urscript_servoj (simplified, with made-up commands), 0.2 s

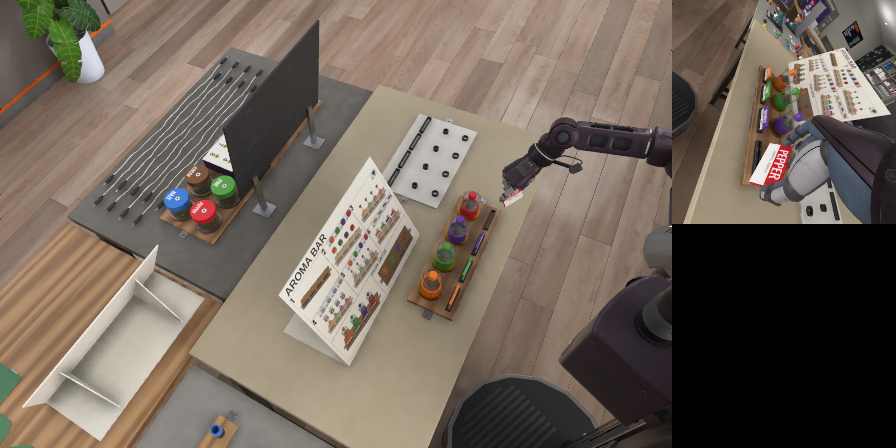R joints 90 65 -97 97 117 -57 -65, 482 -228 125, 14 -3 -99, 10 99 -1, 37, tips 13 6 105, 13 73 106, 5 38 52, -9 35 47, -18 36 43. Torso joints 668. Base. Camera 82 537 1201, 48 -27 -83, -59 -80 -8
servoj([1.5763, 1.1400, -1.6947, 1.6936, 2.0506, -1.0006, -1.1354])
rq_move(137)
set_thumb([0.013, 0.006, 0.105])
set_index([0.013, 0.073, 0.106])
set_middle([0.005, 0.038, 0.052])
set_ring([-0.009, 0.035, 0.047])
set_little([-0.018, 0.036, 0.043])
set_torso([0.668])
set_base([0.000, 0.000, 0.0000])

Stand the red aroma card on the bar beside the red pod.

servoj([1.5525, 1.1539, -1.6668, 1.7049, 2.0833, -0.9904, -1.2380])
rq_move(185)
set_thumb([0.014, 0.018, 0.105])
set_index([0.014, 0.062, 0.105])
set_little([-0.018, 0.036, 0.042])
set_base([0.000, 0.000, 0.0001])
